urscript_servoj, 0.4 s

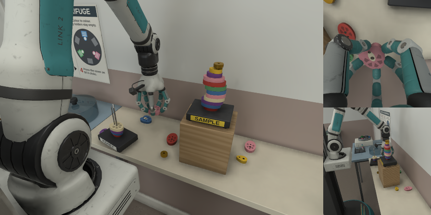R joints -7 15 120 -2 44 -20, 502 46 119, 1 -2 -100, 89 46 0, 42, tips 0 -31 146, 24 -7 145, 13 17 145, -21 27 146, -34 -11 147. Torso joints 637. Camera -78 -296 523, 76 40 -51, 45 -89 -3
servoj([-0.1147, 0.2687, 2.1026, -0.0338, 0.7610, -0.3418])
rq_move(188)
set_thumb([0.000, -0.031, 0.146])
set_index([0.024, -0.007, 0.145])
set_middle([0.013, 0.017, 0.145])
set_ring([-0.021, 0.027, 0.146])
set_little([-0.034, -0.011, 0.147])
set_torso([0.637])

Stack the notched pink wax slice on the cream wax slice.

servoj([-0.1974, 0.1365, 2.1512, -0.0237, 0.8695, 0.4221])
rq_move(212)
set_thumb([0.000, -0.020, 0.141])
set_index([0.010, -0.006, 0.139])
set_middle([0.001, 0.008, 0.138])
set_ring([-0.011, 0.014, 0.139])
set_little([-0.014, -0.006, 0.139])
